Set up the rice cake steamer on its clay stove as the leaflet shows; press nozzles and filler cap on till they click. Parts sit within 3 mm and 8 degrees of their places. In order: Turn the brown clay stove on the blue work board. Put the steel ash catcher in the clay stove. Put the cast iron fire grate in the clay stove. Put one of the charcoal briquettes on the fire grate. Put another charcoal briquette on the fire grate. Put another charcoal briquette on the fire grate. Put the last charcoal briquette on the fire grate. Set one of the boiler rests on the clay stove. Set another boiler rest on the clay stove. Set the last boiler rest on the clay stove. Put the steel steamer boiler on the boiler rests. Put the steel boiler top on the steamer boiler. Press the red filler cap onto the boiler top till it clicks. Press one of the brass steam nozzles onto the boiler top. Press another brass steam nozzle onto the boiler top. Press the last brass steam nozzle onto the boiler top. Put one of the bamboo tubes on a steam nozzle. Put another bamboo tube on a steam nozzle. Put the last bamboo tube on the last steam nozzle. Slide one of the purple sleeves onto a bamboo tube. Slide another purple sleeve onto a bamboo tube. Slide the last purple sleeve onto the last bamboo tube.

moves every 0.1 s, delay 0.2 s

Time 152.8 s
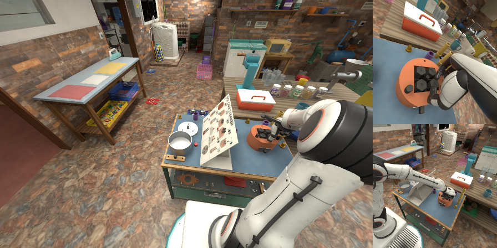C545 R637655379500600500565500576013t524542655i525589657m509564589r486560580l469560572e564538280

R499504499t500503499i500497499
Rt500499500i500501500
hold
R499502499t500497501i500502500
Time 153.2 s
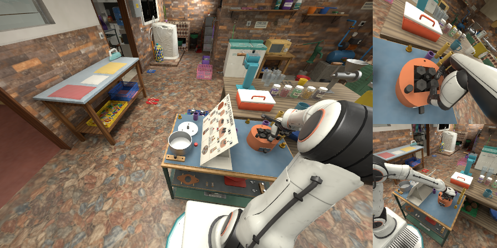C545 R637655379500600500565500576013t524542654i525589657m509564589r486560580l469560572e564538281

R499499499t500497500i500503500
R499492499t500496500i500504500
R499485500t500498500i499503500
R500487500i499502500m500499505r500499502l501498503
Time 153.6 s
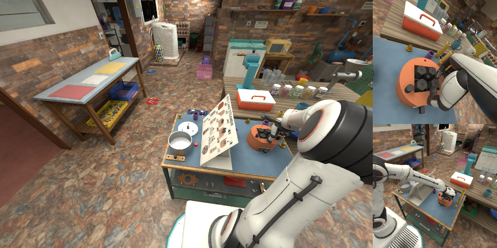C545 R637654378500600500565500576018t524538654i525593657m509564589r486560580l469560572e563538280

R500495499t500501500m500499508r501496505l500498505
Rm500499508r501498508l500497508
Rm500500509
R499498499m500500508r500500503l501500504
